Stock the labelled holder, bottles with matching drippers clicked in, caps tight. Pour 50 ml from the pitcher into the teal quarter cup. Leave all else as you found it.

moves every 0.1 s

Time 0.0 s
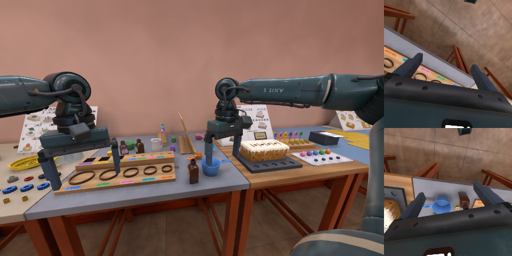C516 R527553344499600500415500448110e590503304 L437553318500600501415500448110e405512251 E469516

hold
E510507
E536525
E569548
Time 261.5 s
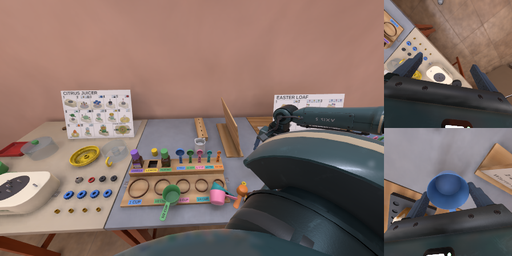C538 R584612347500600500434500575087e617530285 L375543249500600500423500436110e382516180 E460538

R462446493499518500500e500499500
R456450492499520500500e498504510
R449456491500523500500
R445461490500525500500
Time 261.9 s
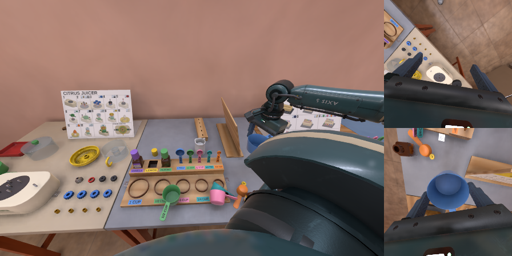C538 R566590343501600500459501591087e616530288 L375543249500600500423500436110e382516180 E460538

R442466489500526500500
R439471489500528501500
R436477488500529501500
R435482488499530501500
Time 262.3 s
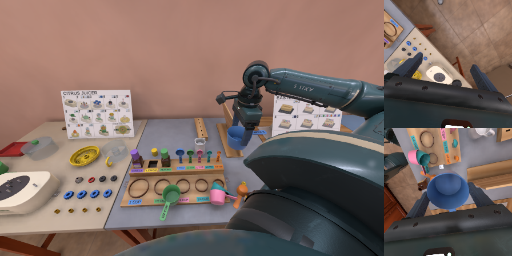C538 R541577339500600500498500600087e608534307 L375543249500600500423500436110e382516180 E460538

R434488488499530500500
R434492488500531500500e442522560
R433497488500531501500e435517551
R433501487500531501500e432513542
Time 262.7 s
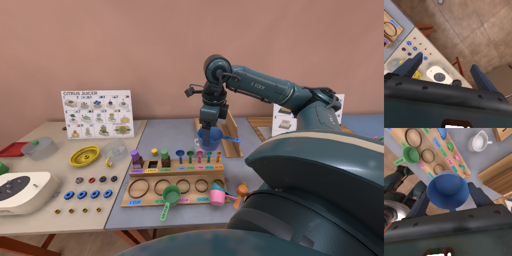C538 R513574333500600499541501591087e584544332 L375543249500600500423500436110e382516180 E460538

R433507486500531501500e434501532
R434512487500531500500e438494524
R436517488500529501500e438496516
R437523488500528501500
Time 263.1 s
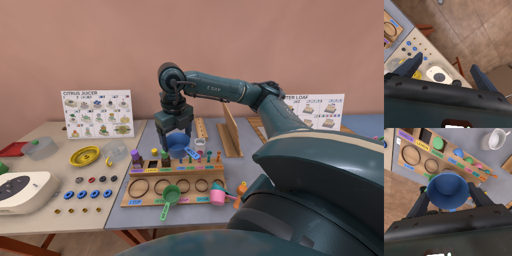C538 R485578328500600499576500565087e556544344 L375543249500600500423500436110e382516180 E460538

R439528488500527501500
R442534489500526501500
R446539490500524501500
R450545490500521501500
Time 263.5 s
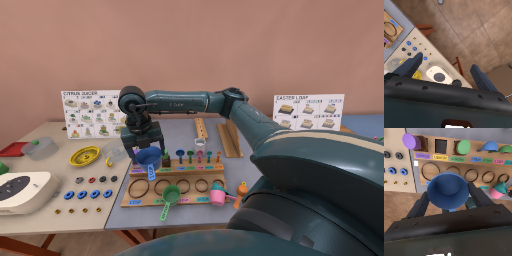C538 R460592323500600500595500532087e532550344 L375543249500600500423500436110e382516180 E460538

R457550492500518501500
R465551494500516501500
R477547496499512501500
R486541497500508501500
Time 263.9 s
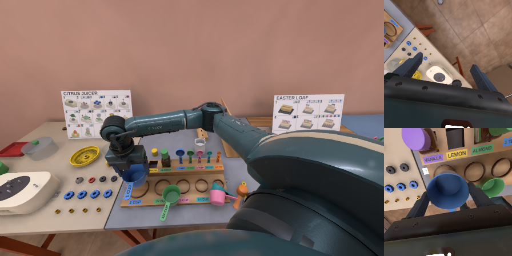C538 R445612320500600499600500509087e518560339 L375543249500600500423500436110e382516180 E460538

R494531499500505501500
R498520500500503500500
R500510501
hold
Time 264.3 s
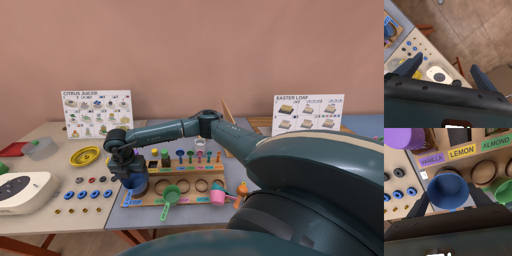C538 R443622320499600500600501504087e517564337 L375543249500600500423500436110e382516180 E460538

hold
hold
R500501500499500500500
R500503499498500501500
R500505499498500501500
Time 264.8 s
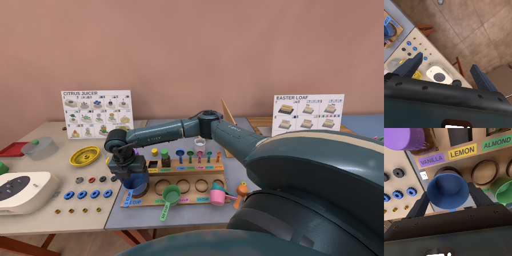C538 R443623320499600498600501504087e517565337 L375543249500600500423500436110e382516180 E460538

R501505499
R500504499499500500500
R500504500
R500505500
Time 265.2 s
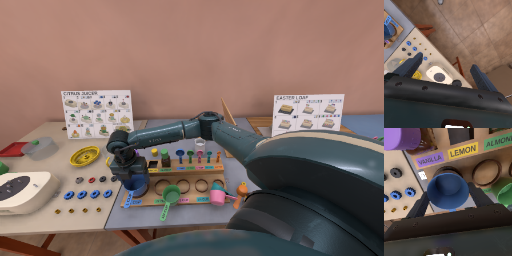C538 R443625319498600497600502504087e517566337 L375543249500600500423500436110e382516180 E460538

R500506500
R500506500
R500500500
hold
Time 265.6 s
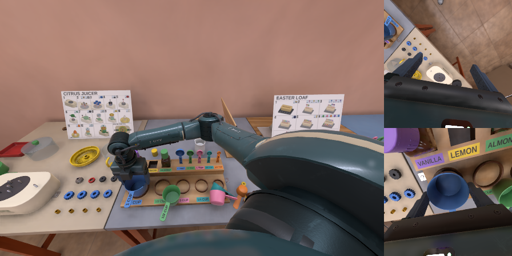C538 R443626320498600497600502504087e517567336 L375543249500600500423500436110e382516180 E460538

R500499499
hold
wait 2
R500496500501500500500
R500493500502500500500
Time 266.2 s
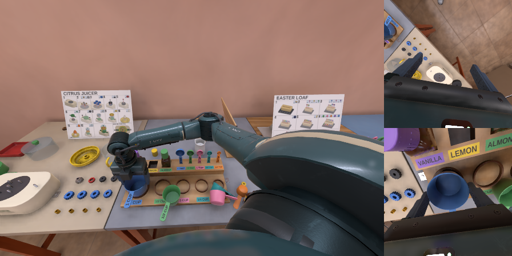C538 R443625320498600498600502504087e517566337 L375543249500600500423500436110e382516179 E460538

R500492502505500501500
R500493503506500501500
R500496502505500501500
hold
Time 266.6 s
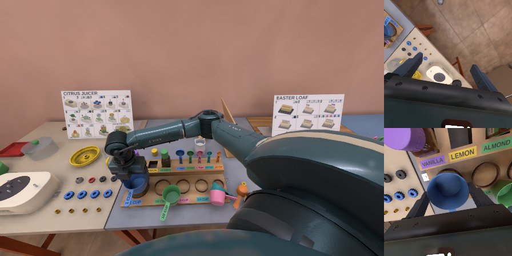C538 R443622320497600505600503504087e517565337 L375543249500600500423500436110e382516180 E460538

hold
hold
hold
R500501501
R500503501
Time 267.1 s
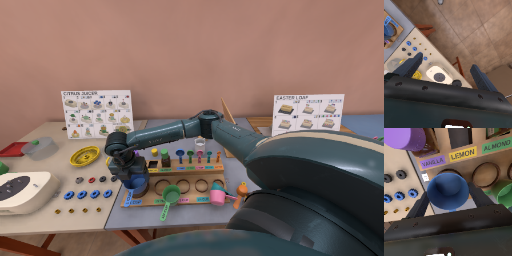C538 R443623321497600505600503504087e517565337 L375543249500600500423500436110e382516180 E460538

R501504500
R500504500
R500505500
R500506500
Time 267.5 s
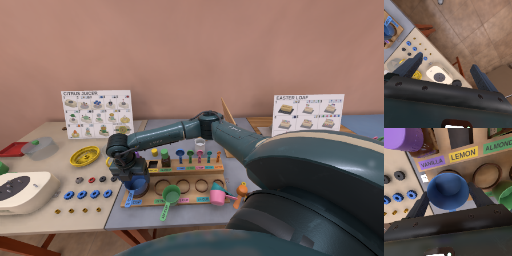C538 R443625321497600505600503505087e517565337 L375543249500600500423500436110e382516180 E460538

R500506500
R500506501
R500500501
hold
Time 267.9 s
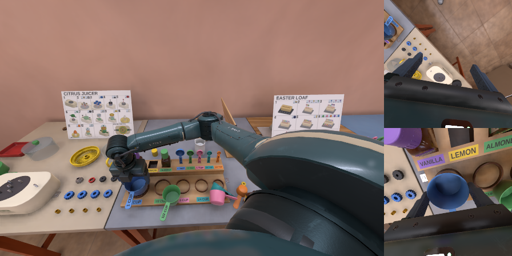C538 R443625320497600505600503505087e517566337 L375543249500600500423500436110e382516180 E460538

hold
hold
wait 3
R501500500
hold
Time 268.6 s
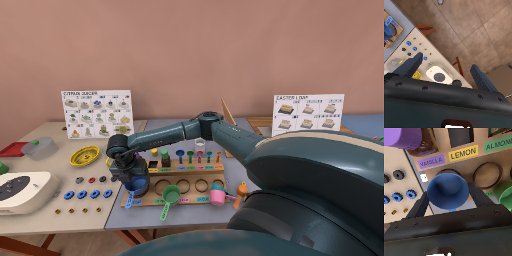C538 R443625320497600505600503505087e517566337 L375543249500600500423500436110e382516180 E460538

R501502500
R500503500
R500504500
R500505501
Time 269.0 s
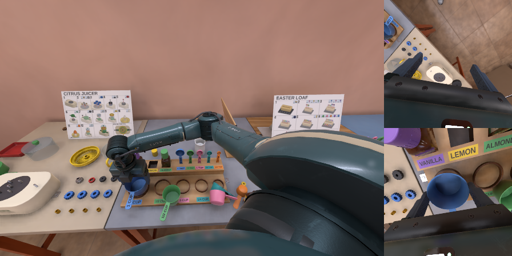C538 R443626320497600505600503504087e517566337 L375543249500600500423500436110e381516180 E460538

R500500501
hold
hold
hold
hold
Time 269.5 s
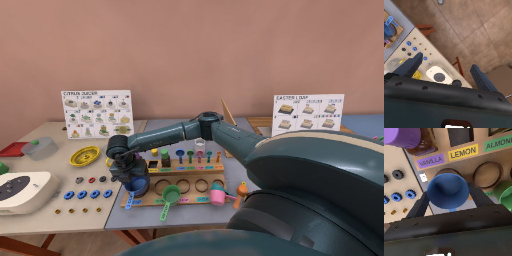C538 R443625320497600505600503504087e517566337 L375543249500600500423500436110e382516180 E460538

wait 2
R500499501
R500498501499500499500
R500498501496500499500
R499499501495500499500
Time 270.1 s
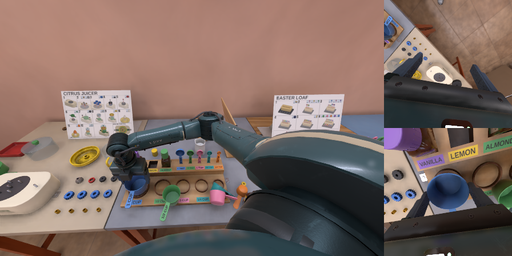C538 R443625320498600501600502504087e517566337 L375543249500600500423500436110e382516180 E460538

R500502500
R500503500
R500504500
R500505500
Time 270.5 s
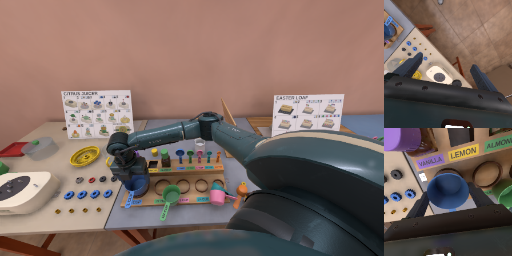C538 R443625320499600500600502504087e517566337 L375543249500600500423500436110e381516180 E460538

R500500500
hold
hold
R500500501
hold
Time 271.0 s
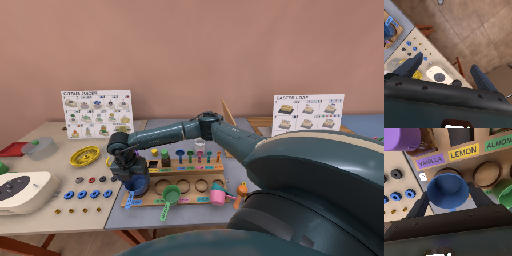C538 R443625320498600499600502504087e517566337 L375543249500600500423500436110e382516180 E460538

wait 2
R500499501
R500498500
R500499498
R500500495
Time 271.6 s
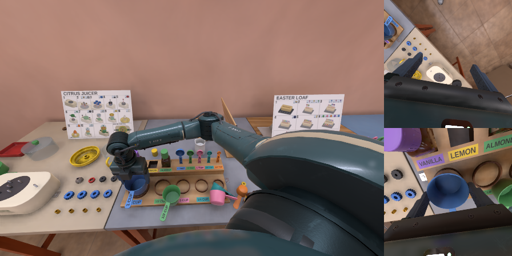C538 R443625320498600500600502504087e517566337 L375543249500600500423500436110e382516180 E460538

R500501496
R500502498
R500503500498500499500
R500504501496500499500
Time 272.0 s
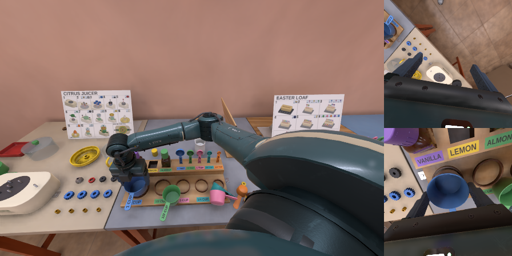C538 R443626319499600499600501504087e517567336 L375543249500600500423500436110e382516180 E460538

R500503502496500499500
R500503501496500500500
R500503500
R500504500
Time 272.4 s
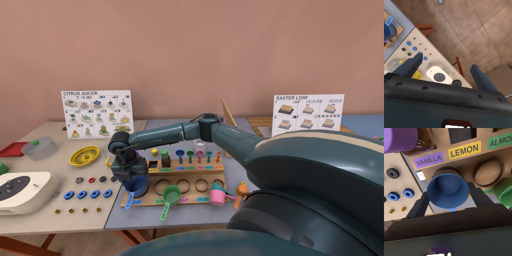C538 R443627319499600494600501504087e517567336 L375543249500600500423500436110e382516180 E460538

R500504501
R500500500
R500500501
hold
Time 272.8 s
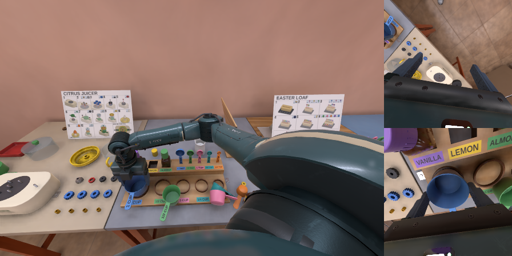C538 R443627319499600494600501504087e517567336 L375543249500600500423500436110e382516179 E460538

hold
hold
hold
R500500500500500500514
R501500500
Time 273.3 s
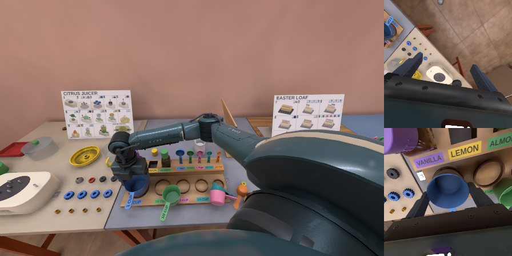C538 R443627319499600494600501504092e517567336 L375543249500600500423500436110e382516180 E460538

hold
hold
hold
R500490500
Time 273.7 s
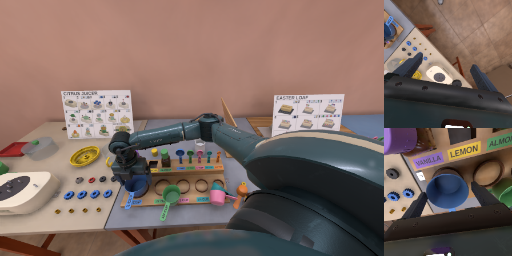C538 R443627319499600493600501504101e518567336 L375543249500600500423500436110e382516180 E460538

R501477501500501499500
R512473498500503499500
R528479492501505500500
R543490487502508500500
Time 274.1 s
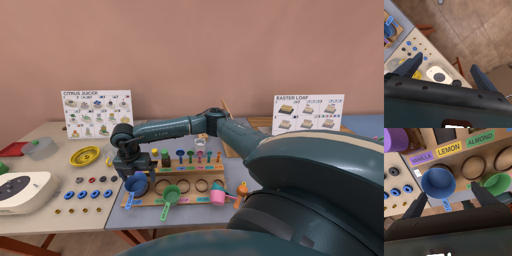C538 R451617317499600495600501499101e522564339 L375543249500600500423500436110e382516180 E460538

R552498485503511499500
R552501484502512498500
R548501485502512498487
R541500487502509499500
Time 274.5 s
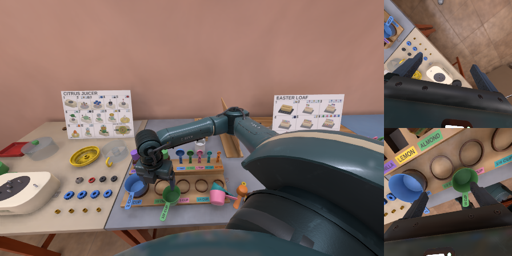C538 R472617311500600499598500482092e540564341 L375543249500600500423500436110e382516180 E460538

R533499490501506499500
R523499493500503499500
R515499495500502499500
R508499497
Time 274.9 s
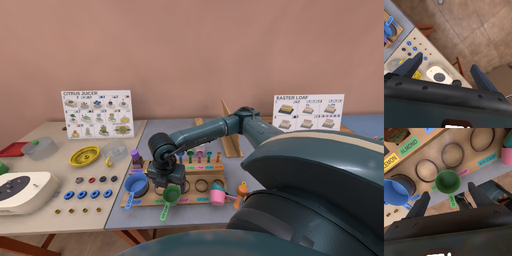C538 R481616308500600500597500477088e548564341 L375543249500600500423500436110e382516180 E460538

hold
R501500500
hold
hold
R499506501
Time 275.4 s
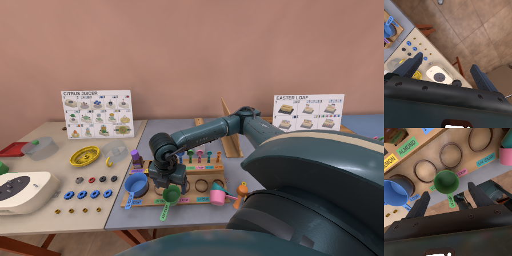C538 R481616308500600500597500477088e549564341 L375543249500600500423500436110e382516180 E460538

R498513503500499500500
R498521503
R499526502500499500500
R500524501
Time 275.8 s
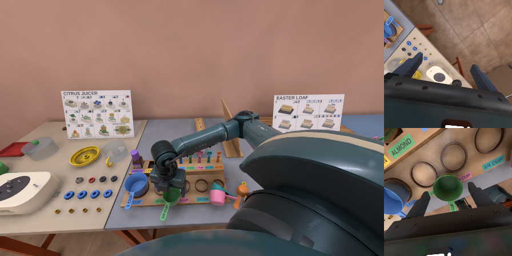C538 R481626309501600500598499479088e549567340 L375543249500600500423500436110e382516180 E460538

R500517501
R500509500
hold
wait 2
R500499500500500500460
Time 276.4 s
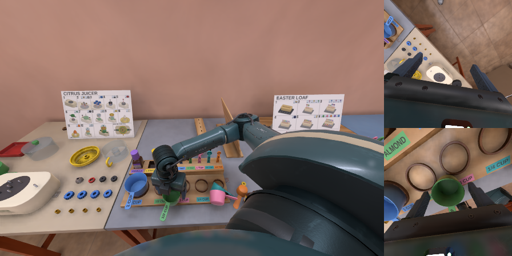C538 R481629309501600500598499479088e550569339 L375543249500600500423500436110e382516180 E460538

R500500500500500500460
R500500500500500500460
R500500500500500500460
R500500500500500500460
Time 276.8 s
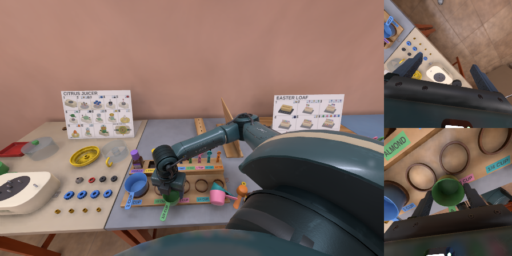C538 R481629309501600500598499479069e550569339 L375543249500600500423500436110e382516180 E460538

R500500500500500500490
R500497500500500500490
R500490500500500500490e499493503
R495484504e496490504
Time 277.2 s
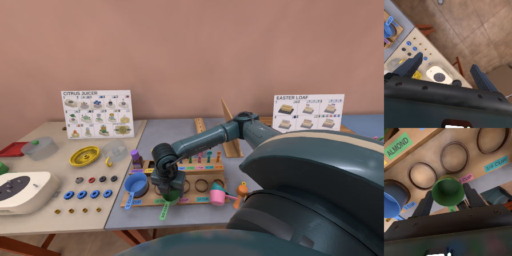C538 R481626310500600500598500479069e549568340 L375543249500600500423500436110e382516180 E460538

R485482514e490491504
R476484522e484492504
R473492524
R477501521
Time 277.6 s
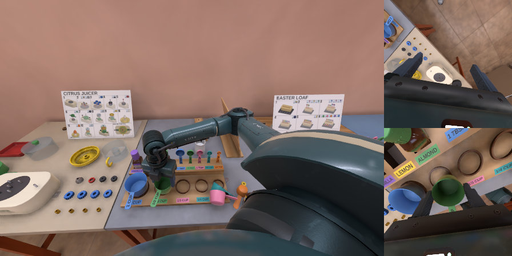C538 R471621318501600499598499479069e543565341 L375543249500600500423500436110e382516180 E460538

R486507513501500501500
R493508506
R498506502
hold
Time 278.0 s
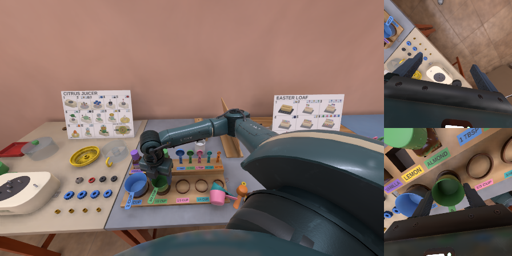C538 R468624321500600500598500479069e541566341 L375543249500600500423500436110e382516180 E460538

hold
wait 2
R500503500499500500500
R500505499498500500500
R501505499
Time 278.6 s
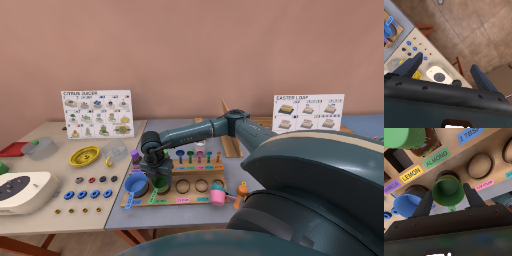C538 R468625321500600498598500479069e541566341 L375543249500600500423500436110e382516180 E460538

R501504500
R500505500
R500506500
R500506500
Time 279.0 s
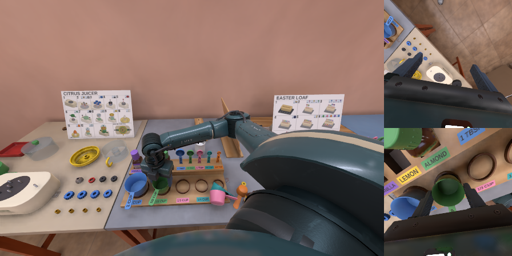C538 R468628321500600498598500479069e541567340 L375543249500600500423500436110e382516180 E460538

R500505500
R500505500
R500505500
R500500500
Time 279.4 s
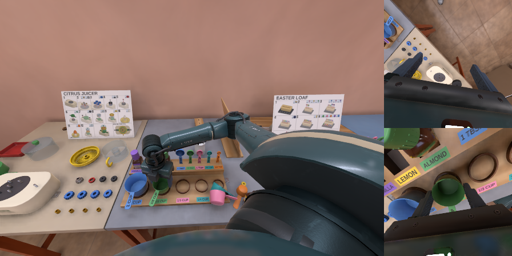C538 R468629321500600499598500479069e541568340 L375543249500600500423500436110e381516180 E460538

hold
hold
hold
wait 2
R500500500500500500510
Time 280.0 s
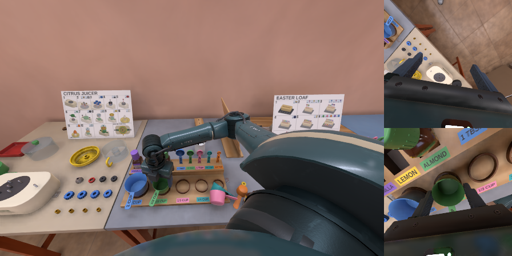C538 R468629321500600498598500479069e541568340 L375543249500600500423500436110e382516180 E460538

hold
hold
hold
hold
R500491500
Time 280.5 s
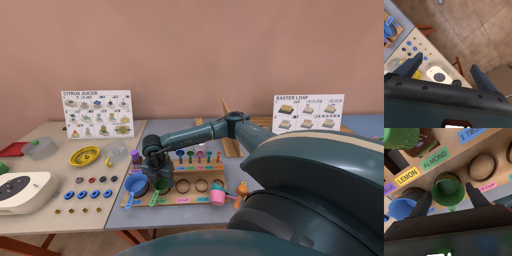C538 R468629321500600499598500479079e541568340 L375543249500600500423500436110e382516180 E460538

R500479501
R499465501
R500456500500500499500
R500454501
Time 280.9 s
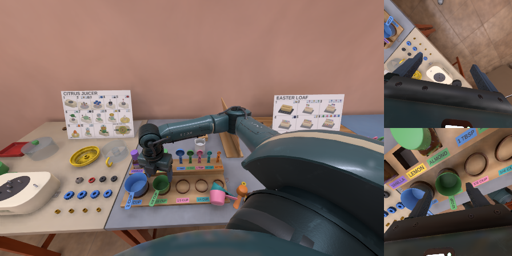C538 R468616321500600499598500479079e541563342 L375543249500600500423500436110e382516180 E460538

R500459501501500500500
R499469501
R499479500
R500489500
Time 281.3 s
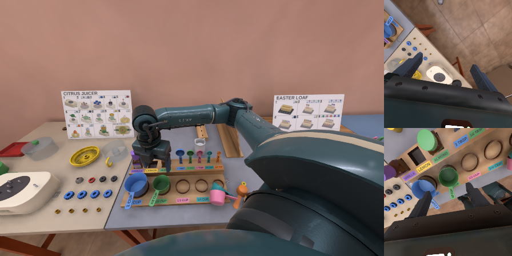C538 R468602321500600500598500479079e540557343 L375543249500600500423500436110e382516180 E460538

hold
hold
hold
B498500494
B494499479
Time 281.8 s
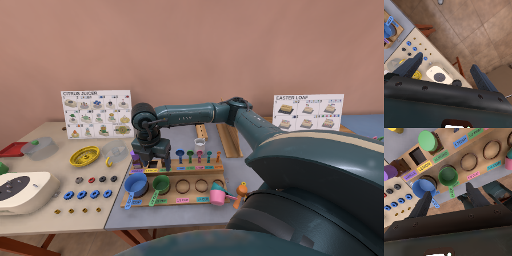C538 R468601321500600499598500479079e540557343 L375543249500600500423500436110e382516180 E460538

B488499461
B483498447
B480498438
B480498436
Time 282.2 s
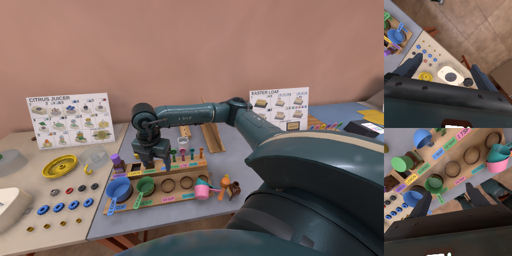C538 R468601321500600499598500479079e540557343 L375543249500600500423500436110e382516180 E460538

B481499440
B485499451
B490499466
B496500485
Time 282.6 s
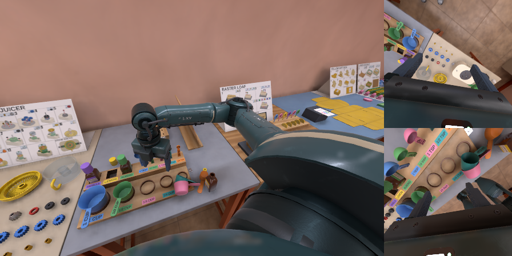C538 R468601321500600499598500479079e539557343 L375543249500600500423500436110e381516180 E460538

hold
hold
hold
hold
